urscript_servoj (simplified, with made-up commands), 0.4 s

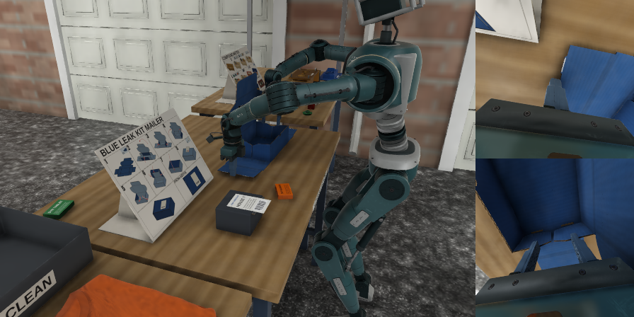R joints 92 31 -107 94 90 -73 -24, 474 -124 88, 2 0 -100, 100 -4 2, 62. L joints 91 49 -119 88 94 -60 35, 486 300 21, 1 -3 -100, -4 -100 3, 0. Torso joints 401. Base. Camera -22 1470 666, 35 -84 -42, -92 -38 -1
right: servoj([1.6040, 0.5384, -1.8757, 1.6465, 1.5651, -1.2779, -0.4216])
right: rq_move(112)
left: servoj([1.5897, 0.8572, -2.0834, 1.5310, 1.6327, -1.0497, 0.6120])
left: rq_move(255)
set_torso([0.401])
set_base([0.000, 0.000, 0.0000])

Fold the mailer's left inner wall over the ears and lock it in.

right: servoj([1.5767, 0.5320, -1.8867, 1.6271, 1.5589, -1.2553, -0.4318])
right: rq_move(109)
left: servoj([1.5853, 0.8551, -2.0663, 1.5239, 1.6667, -1.0498, 0.5903])
set_torso([0.400])
